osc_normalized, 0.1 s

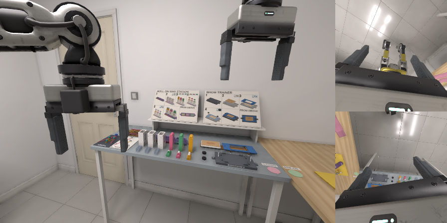R 416 -208 1353, 0 0 -100, 0 100 0, 110. L 384 127 1212, 0 0 -100, 0 -100 0, 110. Base. Head -4 13. Camera 133 -5 1336, 97 -7 -22, -7 -100 0

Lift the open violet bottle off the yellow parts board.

[0.000, 0.000, 0.000, 0.000, 0.000, 0.000, -1.00, 0.000, 0.000, 0.000, 0.000, 0.000, 0.000, -1.00, 0.160, -0.007, -0.105, 0.000, 0.000]
